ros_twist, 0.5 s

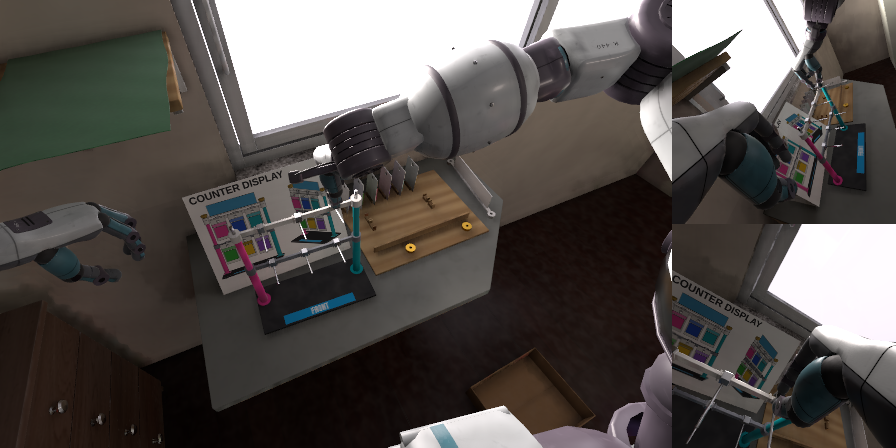R 645 205 338, 2 -1 -100, 100 4 2, 0, tips 21 42 154, 24 70 156, 8 55 80. L 508 584 418, 15 -14 -98, -69 70 -21, 24, tips 21 -35 153, 30 -80 155, 6 -80 155. Base. Camera 132 279 865, 63 -9 -77, -21 -98 -5

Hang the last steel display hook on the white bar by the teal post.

right_twist: {linear: {x: 0.005, y: 0.000, z: -0.008}, angular: {x: 0.00, y: 0.00, z: -0.02}}
right_gripper: {position: 0.000}
right_thumb: {thumb_x: 0.000, thumb_y: 0.000, thumb_z: 0.000}
right_index: {index_x: 0.000, index_y: 0.000, index_z: 0.000}
right_middle: {middle_x: 0.000, middle_y: 0.000, middle_z: 0.000}
left_twist: {linear: {x: 0.000, y: 0.000, z: 0.000}, angular: {x: 0.00, y: 0.00, z: 0.00}}
left_gripper: {position: 0.025}
left_thumb: {thumb_x: 0.000, thumb_y: 0.000, thumb_z: 0.000}
left_index: {index_x: 0.000, index_y: 0.000, index_z: 0.000}
left_middle: {middle_x: 0.000, middle_y: 0.000, middle_z: 0.000}
cmd_vel: {linear: {x: 0.000, y: 0.000}, angular: {z: 0.000}}
